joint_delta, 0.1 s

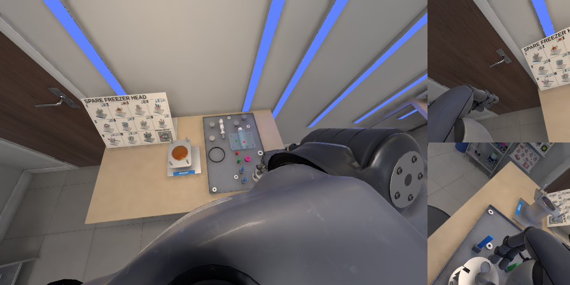R joints -53 24 33 122 78 -77 -88, 159 -342 145, -1 0 -100, 37 93 0, 25, tips 15 27 125, 24 67 126, 6 67 125, -10 39 63, -22 39 58. L joints 14 70 29 118 75 -103 18, 414 448 536, 0 0 -100, -100 0 0, 96, tips 15 12 123, 21 -106 124, 4 -106 125, -13 -107 122, -28 -104 102. Torso joints 900. Base. Head -29 62. Camera 106 -31 792, 41 -22 -89, -48 -88 0

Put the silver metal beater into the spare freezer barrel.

R503496495492495506493501t500500500i500500500m500500500r500500501l500500500 B500500500
